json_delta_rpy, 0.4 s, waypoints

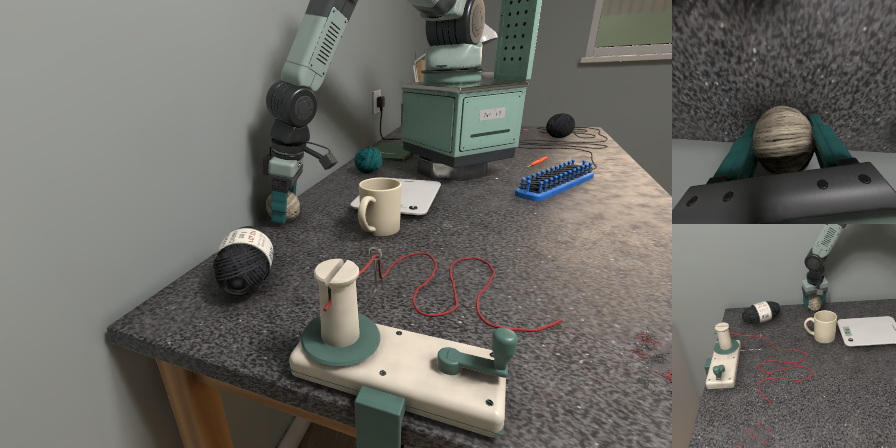R 527 120 776, 15 -15 -98, 50 86 -5, 62. Camera 682 865 1069, -31 -86 -41, -93 37 -5

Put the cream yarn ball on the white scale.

{"arm": {"position": {"x": 0.1, "y": 0.1, "z": 37.4}, "grip": 0.53}}
